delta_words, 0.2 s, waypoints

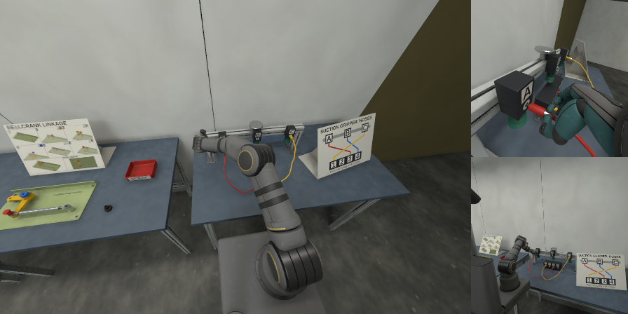R -62 619 614, -8 84 53, 99 0 15, 0, tips 13 29 90, 16 46 91, 5 37 57. Base. Head -9 49. Camera 783, 0 75 66, 100 0 0

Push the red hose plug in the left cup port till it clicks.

R left 2 down 1 away 12 tipaway 0t502504499i501495498m500500501 B500500500
